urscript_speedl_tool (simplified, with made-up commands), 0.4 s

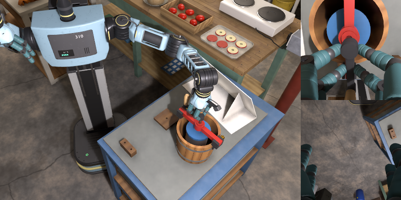R -477 606 687, 0 100 0, 98 0 20, 112, tips 19 -66 131, 19 66 131, -19 66 131, -19 -66 131. L 199 911 677, -1 100 0, -75 -1 -66, 17, tips 19 15 129, 19 -18 130, -19 -12 131, -19 10 130. Base. Camera 1199, 0 77 64, 100 0 0

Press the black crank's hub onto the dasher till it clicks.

right: speedl(in_tool([0.000, 0.000, 0.000, 0.00, 0.00, 0.00]), a=5)
right: rq_move(0)
right: set_thumb([0.000, 0.000, 0.000])
right: set_index([0.000, 0.000, 0.000])
right: set_middle([0.000, 0.000, 0.000])
right: set_ring([0.000, 0.000, 0.000])
left: speedl(in_tool([0.000, -0.003, 0.012, 0.00, 0.00, 0.00]), a=5)
left: rq_move(250)
left: set_thumb([0.000, 0.000, 0.000])
left: set_index([0.000, 0.000, 0.000])
left: set_middle([0.000, 0.000, 0.000])
left: set_ring([0.000, 0.000, 0.000])
set_base([0.000, 0.000, 0.000])
